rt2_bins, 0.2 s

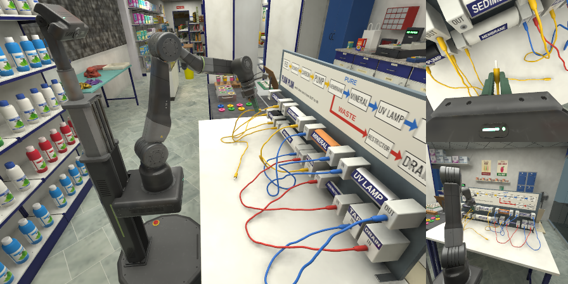R 576 183 239, 34 -12 -93, -32 -95 1, 12. Base. Camera 305 -789 635, 4 86 -51, 100 -7 -5

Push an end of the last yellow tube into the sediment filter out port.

0 166 144 123 129 130 170 254 128 128 128
